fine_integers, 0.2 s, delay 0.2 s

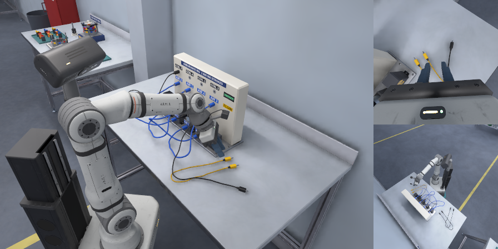R 411 225 124, 50 -3 -87, -5 -100 0, 29. Base. Camera 375 -575 811, -9 81 -58, 99 12 0
41073,22487,12357,30201,-798,8076,2857,0,0,0

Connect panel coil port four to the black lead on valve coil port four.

46949,16212,8052,28937,-5300,7812,2857,0,1,0
